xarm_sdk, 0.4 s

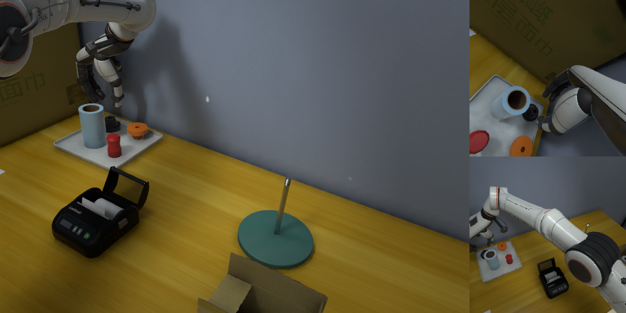R 641 576 845, 16 4 -99, -27 96 -1, 50, tips 21 31 177, 34 102 178, 9 102 178, -14 57 94, -30 55 85. Camera 260 -281 1262, 61 58 -54, 73 -68 10
arm.set_servo_cartesian([640.7, 575.9, 844.7, -179.7, 9.4, -164.1])
arm.set_gripper_position(310)
arm.move_thumb(21.2, 31.0, 176.6)
arm.move_index(33.5, 102.2, 177.9)
arm.move_middle(9.0, 101.9, 177.6)
arm.move_ring(-14.3, 56.8, 93.8)
arm.move_little(-30.5, 55.5, 85.0)

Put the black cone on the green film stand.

arm.set_servo_cartesian([641.3, 576.4, 833.8, -180.5, 9.8, -164.3])
arm.set_gripper_position(312)
arm.move_thumb(21.5, 30.3, 176.7)
arm.move_index(33.6, 102.4, 177.9)
arm.move_middle(8.9, 101.6, 177.8)
arm.move_ring(-14.4, 56.8, 94.4)
arm.move_little(-29.8, 55.5, 85.6)
